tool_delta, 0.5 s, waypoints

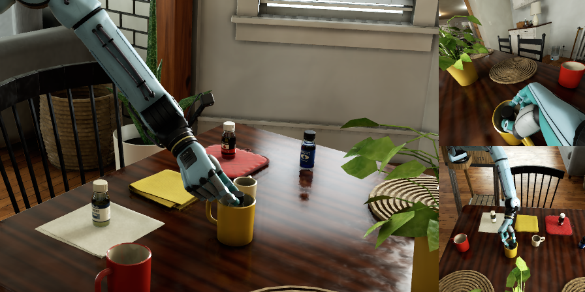R 53 631 1324, 72 69 -1, -1 0 -100, 16, tips 15 25 124, 15 67 125, 7 45 63, -10 43 56, -22 42 51. Camera 734, 1 37 93, 100 -4 0

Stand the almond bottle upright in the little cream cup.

R518500476500500500507t500496500i500505500m500498507r500498506l501498505
